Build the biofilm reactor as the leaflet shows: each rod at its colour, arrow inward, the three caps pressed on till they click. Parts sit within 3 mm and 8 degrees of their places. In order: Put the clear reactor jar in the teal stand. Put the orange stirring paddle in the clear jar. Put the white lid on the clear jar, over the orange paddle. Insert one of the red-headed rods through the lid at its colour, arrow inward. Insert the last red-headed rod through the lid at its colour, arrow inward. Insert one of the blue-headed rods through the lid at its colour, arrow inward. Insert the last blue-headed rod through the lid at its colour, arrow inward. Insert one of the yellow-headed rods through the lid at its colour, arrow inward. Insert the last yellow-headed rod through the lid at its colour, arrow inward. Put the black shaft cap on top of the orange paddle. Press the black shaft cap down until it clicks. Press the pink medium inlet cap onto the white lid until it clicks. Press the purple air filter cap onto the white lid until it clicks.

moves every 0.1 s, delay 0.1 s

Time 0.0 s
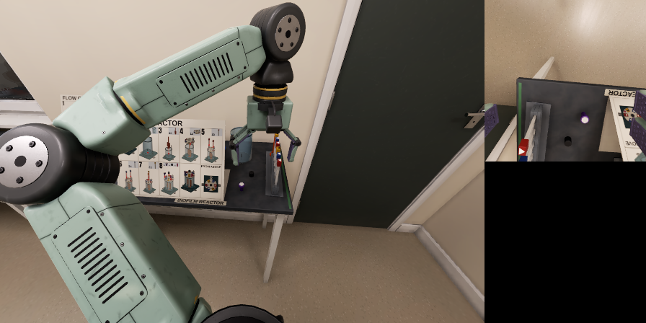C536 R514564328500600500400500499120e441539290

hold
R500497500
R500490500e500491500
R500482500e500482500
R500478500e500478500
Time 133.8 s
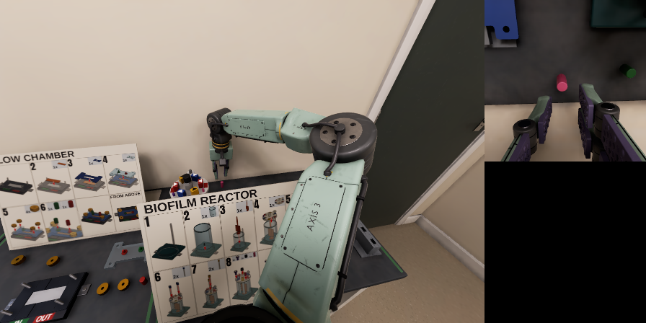C536 R478618380491599511402493481027e545543309

hold
hold
R500507500e504509504
R501514500e508518507
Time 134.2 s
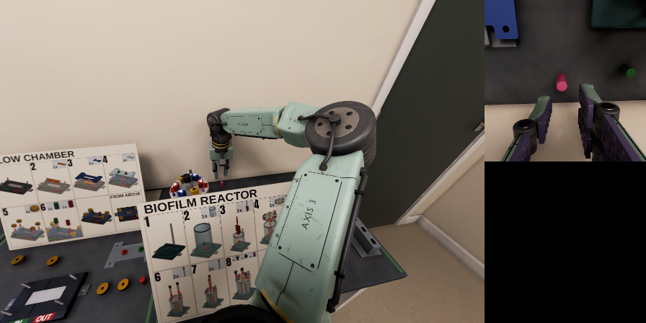C536 R478618380491599511402493481027e542538307

R501517500499501500500e510522508
R501516501e509521508
R500509501e505513505
hold
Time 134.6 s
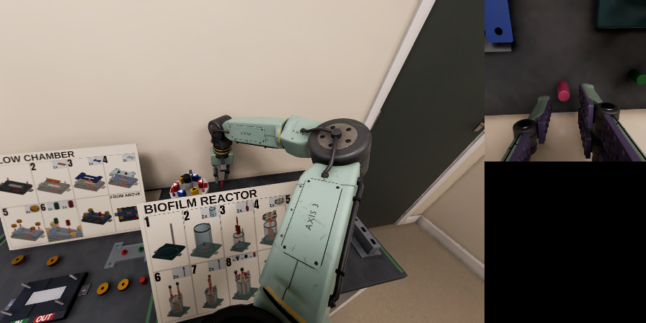C536 R478625380491599510402493482027e546546310

hold
hold
R500505500
R500511499e504511503
R500513499e506515504
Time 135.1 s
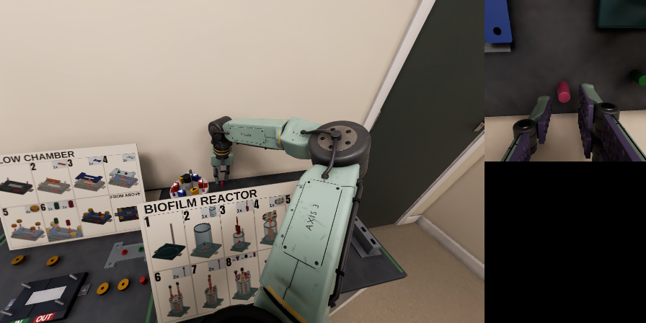C536 R478626380491599510402493482027e546548311

R500511500501500500500e506514503
R499506500
hold
hold
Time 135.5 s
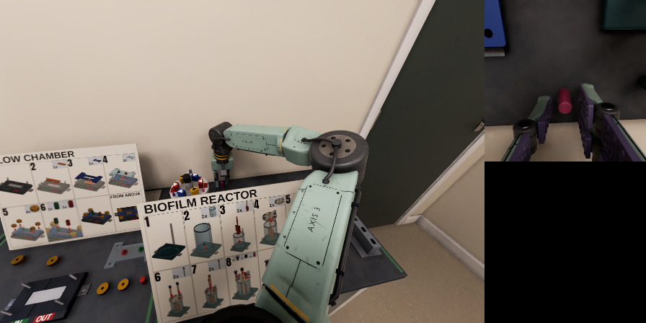C536 R478630380491599511402493482027e548553312

R500500500500500500473
hold
hold
hold
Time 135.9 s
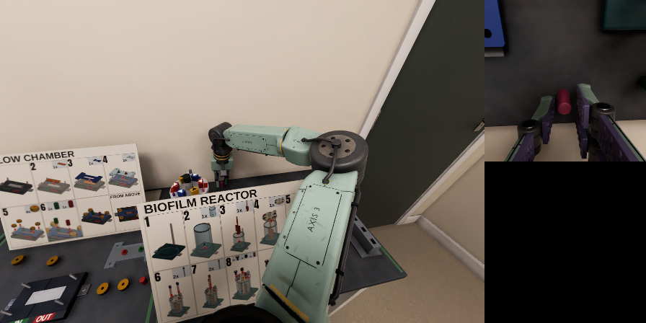C536 R478630380491599511402493482018e548553312

hold
hold
hold
hold
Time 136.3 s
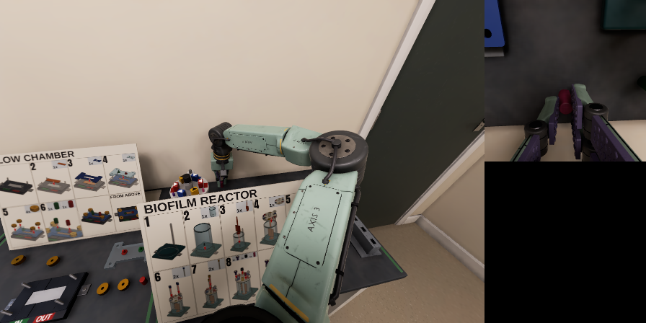C536 R478630380491599511402493482012e548553312

R500493500e503505500
R500484500e505509501
R501470500e506509500
R500456501e503507501
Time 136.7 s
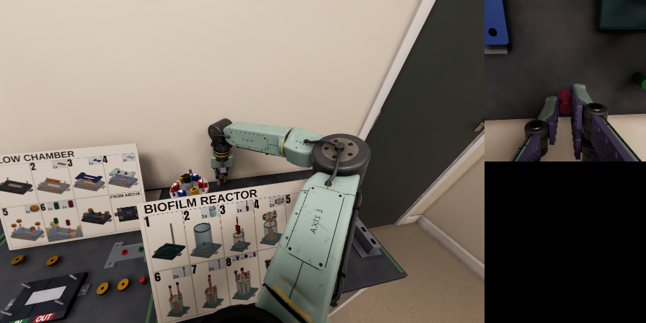C536 R478626380491599511402493482012e549555312

R500444501e499499500
R500437500e495496502
R500440500e491491502
R500448500
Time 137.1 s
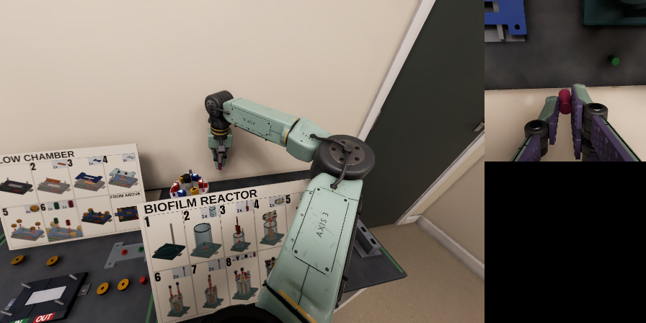C536 R478601380491599511402493482012e550555312

R499462499
R499473495
R498482483
R496483469
